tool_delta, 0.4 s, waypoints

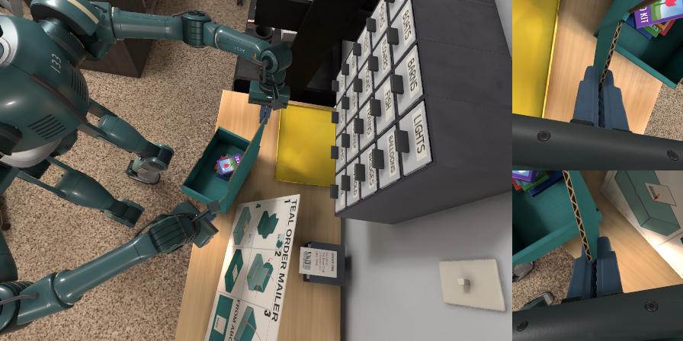R -49 758 144, 34 87 36, 72 0 -69, 2. L 99 727 443, -3 97 -26, -100 0 10, 2. Base. Camera 917, 10 93 35, 99 -10 0

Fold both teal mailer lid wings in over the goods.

R504480502482499530498 L503517502508500466498 B500500500
